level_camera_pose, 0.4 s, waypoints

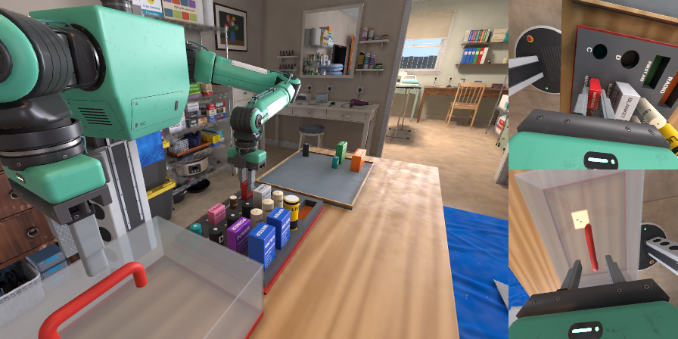R -203 199 225, 0 100 0, -85 0 53, 46. L -27 347 688, -1 100 1, 84 1 -54, 19. Camera 608, 0 39 92, 100 1 0
R449550306500600500415500553046 L493587422499600501584501446019

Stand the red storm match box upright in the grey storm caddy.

L493590422499600501584501446016
